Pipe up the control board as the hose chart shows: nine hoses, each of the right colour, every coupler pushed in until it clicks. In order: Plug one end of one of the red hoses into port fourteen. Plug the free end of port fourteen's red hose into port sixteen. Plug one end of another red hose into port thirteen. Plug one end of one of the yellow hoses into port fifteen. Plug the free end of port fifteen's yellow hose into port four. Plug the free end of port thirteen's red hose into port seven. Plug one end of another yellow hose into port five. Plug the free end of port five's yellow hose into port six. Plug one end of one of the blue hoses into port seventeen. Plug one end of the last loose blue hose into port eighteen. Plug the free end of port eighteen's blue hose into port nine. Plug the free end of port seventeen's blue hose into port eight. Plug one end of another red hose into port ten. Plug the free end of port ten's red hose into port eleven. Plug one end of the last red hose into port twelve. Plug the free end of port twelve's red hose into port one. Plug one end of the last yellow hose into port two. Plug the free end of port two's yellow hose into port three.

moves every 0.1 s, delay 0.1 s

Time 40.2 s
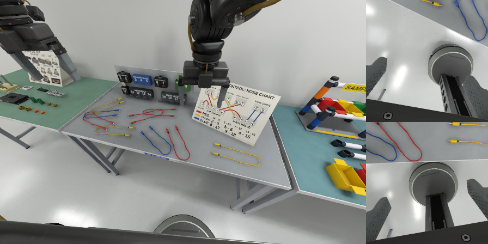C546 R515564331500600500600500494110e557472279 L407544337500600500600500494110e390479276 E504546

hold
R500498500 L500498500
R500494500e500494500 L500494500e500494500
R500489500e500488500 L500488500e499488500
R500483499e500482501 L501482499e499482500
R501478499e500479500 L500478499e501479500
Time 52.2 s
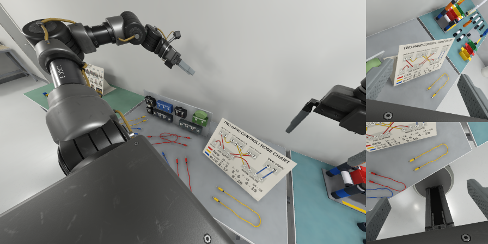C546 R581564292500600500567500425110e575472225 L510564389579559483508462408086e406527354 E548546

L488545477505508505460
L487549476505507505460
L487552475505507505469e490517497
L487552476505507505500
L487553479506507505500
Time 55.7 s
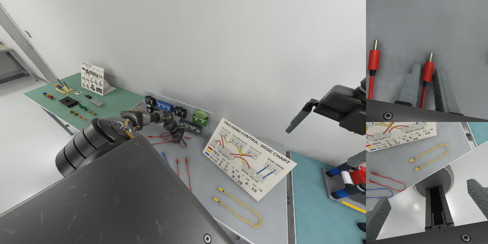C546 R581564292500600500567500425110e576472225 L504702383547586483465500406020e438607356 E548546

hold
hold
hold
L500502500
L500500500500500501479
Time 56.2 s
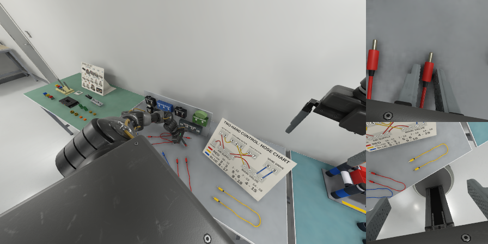C546 R581564292500600500567500425110e576472225 L504702383547586482465500406021e438608357 E548546

hold
hold
hold
hold
hold
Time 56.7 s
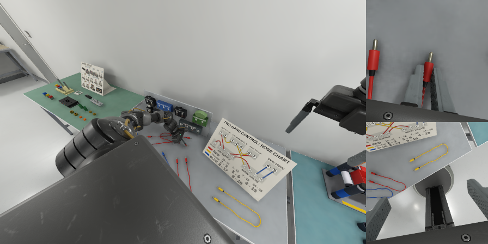C546 R581564292500600500567500425110e576472225 L504702383547587483465500406012e438607356 E548546

hold
hold
L499492498
L498482497
L497472496
L495466494500500499500
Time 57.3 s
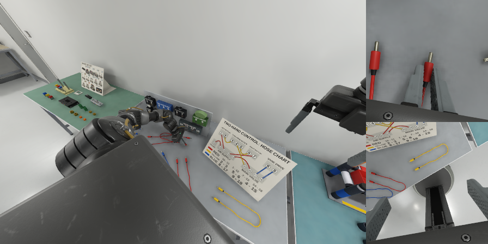C546 R581564292500600500567500425110e575472225 L504697382546587483465500406011e435606356 E548546

L493460494500499499500
L490455495501496499500
L486452498503491499500
L482454501504487498500
L480462504506484498500
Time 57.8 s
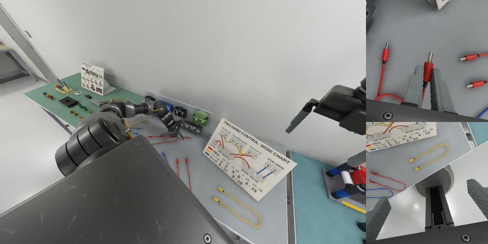C546 R581564292500600500567500425110e575472225 L498676380548587490474504404011e419593357 E548546

L479472507506483498500
L479483511506482499500
L479490514506482499500
L480495515507482500500
L479497516507482500500
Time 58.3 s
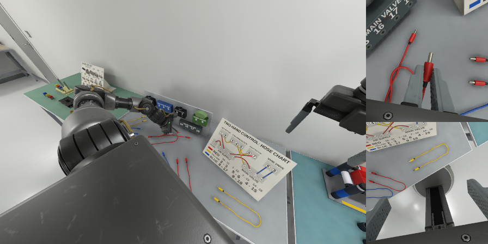C546 R581564292500600500567500425110e576472225 L487665385549586515505515401011e404575355 E548546

L479499515507482501500
L480501516507482502500
L481502516507482502500
L481503517506482502500
L481504518506482503500
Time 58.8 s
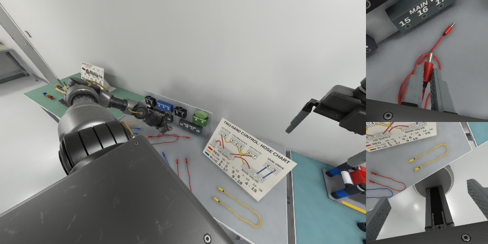C546 R581564292500600500567500425110e576472225 L477665394538583540535526410011e401567354 E548546

L482505519506482503500
L482506520506482504500
L482507520506482504500
L482509522505482505500
L483512523505482505500e508528497
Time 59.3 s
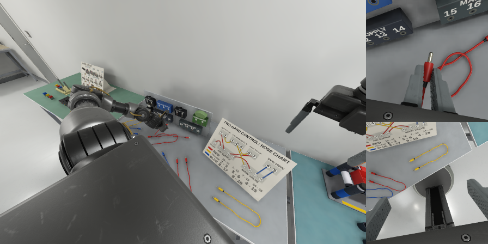C546 R581564292500600500567500425110e576472225 L468668404518580557560537429011e401574353 E548546

L486516524505482505500
L489520524504482505500
L492526525504483505500
L496530526503484505500
L500532523502490504500
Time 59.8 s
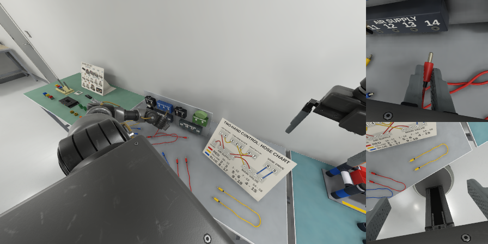C546 R581564292500600500567500425110e576472225 L461679417492576564575548453011e409592351 E548546

L504530519
L505525515
L505518511
L503510506
hold
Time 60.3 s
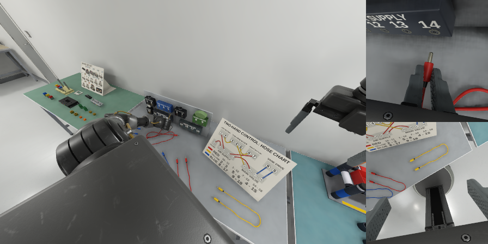C546 R581564292500600500567500425110e576472225 L463692425486575564576550459011e421606350 E548546

hold
hold
L503499505
L505498509
L507497511
L507497510
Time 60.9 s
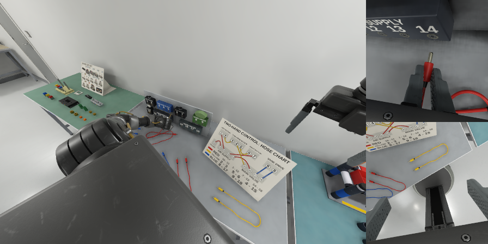C546 R581564292500600500567500425110e576472225 L464692428486575565576550458011e423607350 E548546

L505498508
L503499506
L502500506
L502501505
L503500506
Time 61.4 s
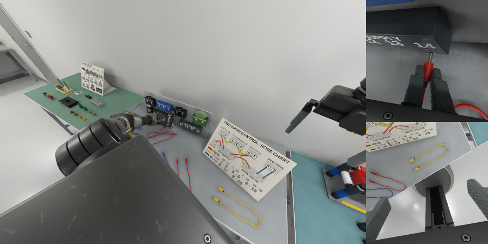C546 R581564292500600500567500425110e576472225 L466691432486575565576550458011e427608352 E548546

L503499506
L503499504
hold
hold
L505499506
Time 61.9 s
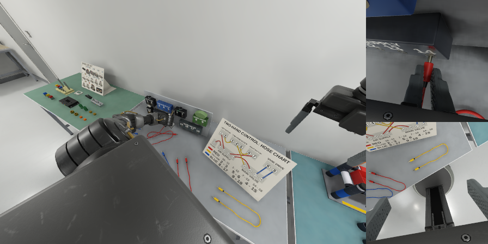C546 R581564292500600500567500425110e576472225 L467691434486575564576550458011e429609352 E548546

L507500511501501499500
L508500513
L508500513502501499500
L507500512503501498500
hold
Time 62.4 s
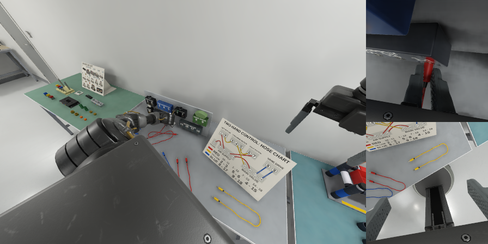C546 R581564292500600500567500425110e576472226 L469691437485575564575551458011e433609354 E548546

L503499504501501498500
L501499499500500499500
L501499498
L500499498
L501499498
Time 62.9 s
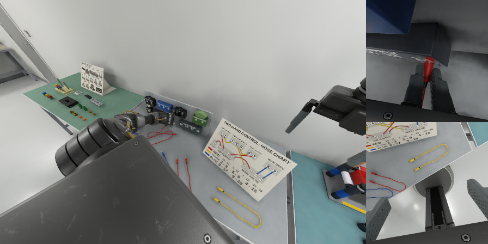C546 R581564292500600500567500425110e576472224 L468691435486575564576550458011e431609352 E548546

hold
hold
R500500500 L501499498500500500510
L500499498500500500508
L501499498
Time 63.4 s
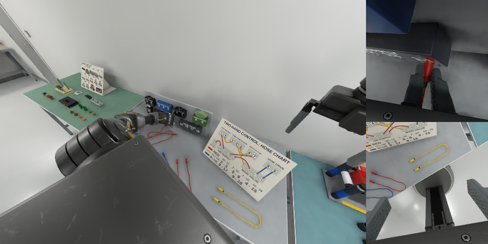C546 R581564292500600500567500425110e576472225 L468691435486575565576550459011e431609352 E548546

hold
L501495497
R500500500 L503489492
L505482487500501499500e485489502
L508477482499504498500
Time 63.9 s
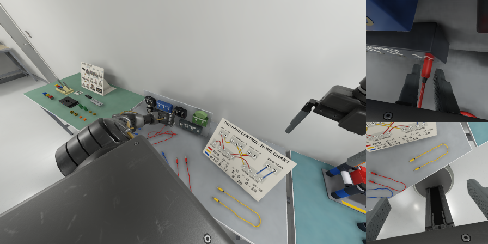C546 R581564292500600500567500425110e576472225 L469688433486575565576550458019e429608352 E548546

L508476480498508497500
L508480481497512496500
L507487483496515495500
L506493486495517494500
L505498488494518494500
